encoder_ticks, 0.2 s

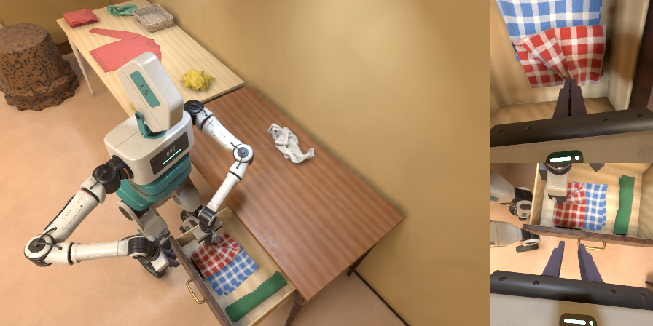R joints 76 82 -78 126 -82 71 -30, 371 -261 873, 10 35 -93, 95 -30 -1, 30. L joints 80 -1 -110 84 -95 69 74, 366 -62 699, -6 0 -100, -22 -98 2, 2. Torso joints 304. Base. Camera 876 -538 2118, -36 53 -77, 80 60 3
2913,2978,1157,3477,1119,2853,1702,30,2955,2037,795,3004,965,2837,2895,2,304,0,0,2048

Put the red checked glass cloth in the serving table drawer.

2913,2978,1157,3477,1119,2853,1702,30,2939,2040,790,2995,947,2815,2937,0,304,0,0,2048
